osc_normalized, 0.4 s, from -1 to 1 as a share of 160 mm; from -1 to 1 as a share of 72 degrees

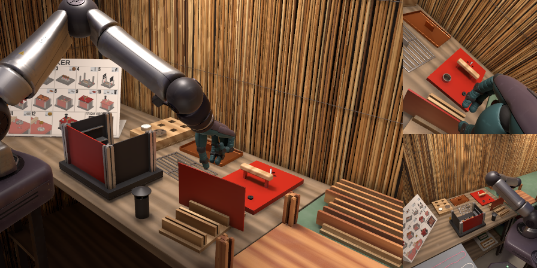R 424 -334 174, 3 -1 -100, 97 -23 4, 20, tips 15 29 124, 23 64 125, 7 65 125, -10 40 66, -21 39 59. Base. Camera -473 -705 654, 84 37 -39, 41 -91 2

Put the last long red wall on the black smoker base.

[0.000, 0.001, -0.208, 0.000, 0.000, 0.000, 0.57, 0.000, 0.000, 0.000, 0.000, 0.000, 0.000, 0.000, 0.000, 0.000, 0.000, 0.000, 0.000, 0.000, 0.000, 0.000, 0.000, 0.000, 0.000]
